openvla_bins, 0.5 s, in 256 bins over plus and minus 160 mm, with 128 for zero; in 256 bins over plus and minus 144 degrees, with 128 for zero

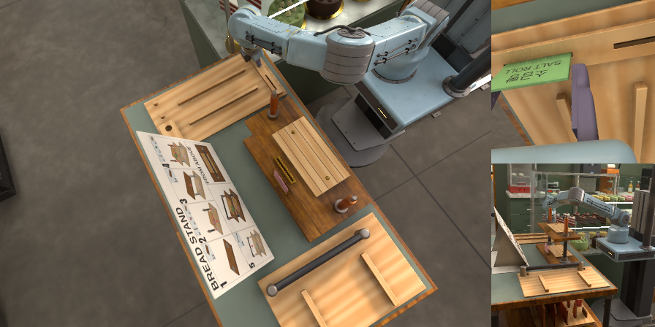R 43 -356 963, 23 21 95, 50 81 -30, 72. Base. Camera 853, -5 -32 -95

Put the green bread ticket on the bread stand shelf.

132 125 129 128 128 128 255 128 128 128
